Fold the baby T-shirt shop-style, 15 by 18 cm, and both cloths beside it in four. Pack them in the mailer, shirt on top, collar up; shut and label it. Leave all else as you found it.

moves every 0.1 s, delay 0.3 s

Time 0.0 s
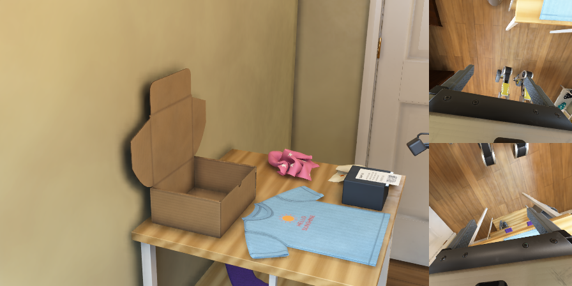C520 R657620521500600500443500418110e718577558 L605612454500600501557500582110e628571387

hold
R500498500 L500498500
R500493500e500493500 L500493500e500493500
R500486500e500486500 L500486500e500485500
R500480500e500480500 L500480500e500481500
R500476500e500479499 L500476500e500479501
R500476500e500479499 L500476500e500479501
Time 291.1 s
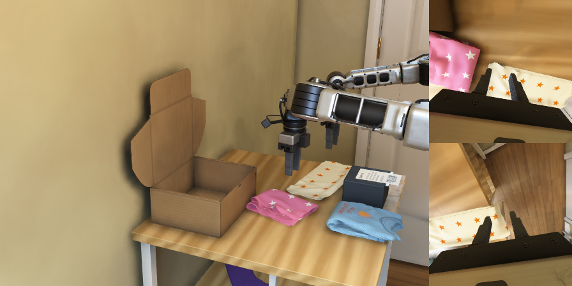C520 R596649659500600500555500583041e665582644 L555649604500600500555500583038e553576535

L498500494500492500503
L496500490500487500500
L495500486500483500500
L495500485500482500500e492493486
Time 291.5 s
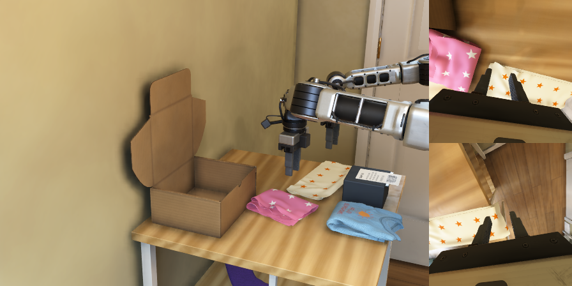C520 R596649659500600500555500584041e665582644 L554649604500600500552500586039e553576534

L495500486500482500504
L496500486500482500500
R500501500 L496500486500482500500
L495500486500482500500
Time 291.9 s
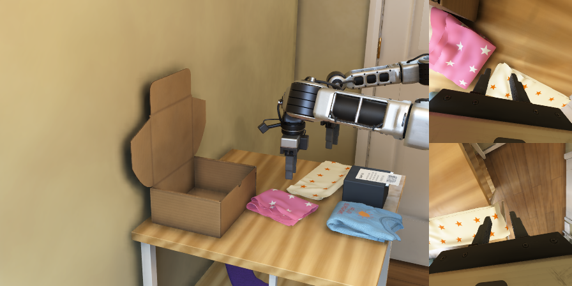C520 R596649659500600500555500583041e665582644 L553649598500600500529500596045e550574529

L495500486499482500505
L496500487499482500500
L496500487500482500500e496494489
L496500486500482500500
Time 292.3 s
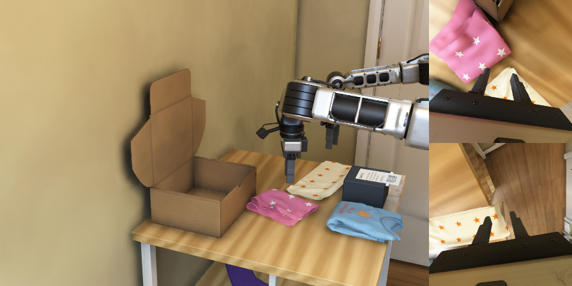C520 R596649659500600500555500584041e665582644 L551649592500600500501500600050e547573524

L496501485500482500504
L495502484500482500500
L495503484500482500500
L495504484500482500500
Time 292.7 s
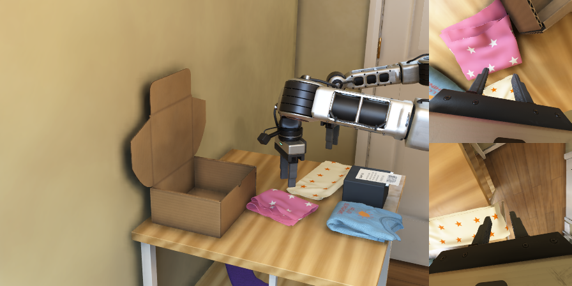C520 R596649659500600500555500584041e665582644 L549649585500600500474500596054e545571518

L496505485499482500504
L497506487499483500500e498497490
L497507490500483500500
L498509493500484500500
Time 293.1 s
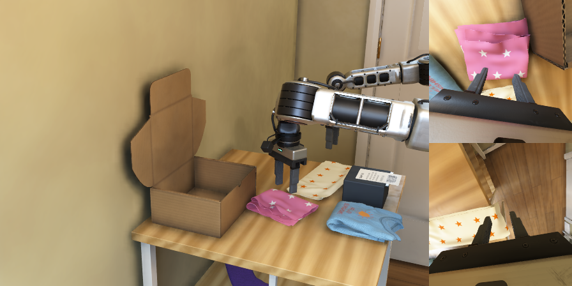C520 R596649659500600500555500584041e665582644 L547651578500600500448500585058e542571512

L499511496500487500500
L500514499500493500500
L499515500
L500512500
